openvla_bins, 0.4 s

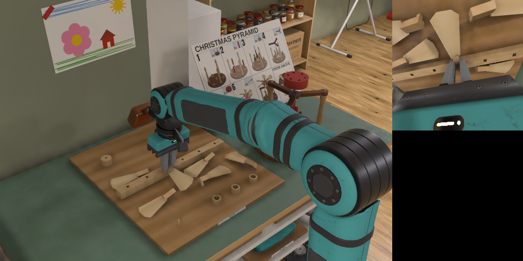R -81 102 1308, -6 80 60, -76 35 -55, 12. Camera 848, 0 -84 -55

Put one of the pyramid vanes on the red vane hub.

129 114 118 128 128 128 0
